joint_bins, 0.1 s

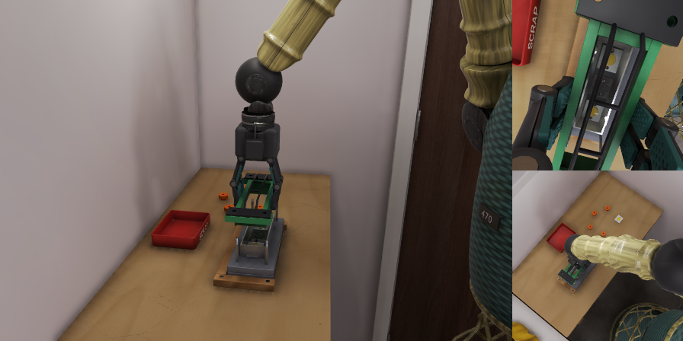R joints 159 -10 1 126 17 -34 92, 584 -165 1012, 1 0 -100, -98 20 -1, 59. Torso joints 609. Camera 631 663 1364, -5 -94 -34, -100 5 1

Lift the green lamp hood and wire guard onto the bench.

125 126 129 122 129 126 130 121 128
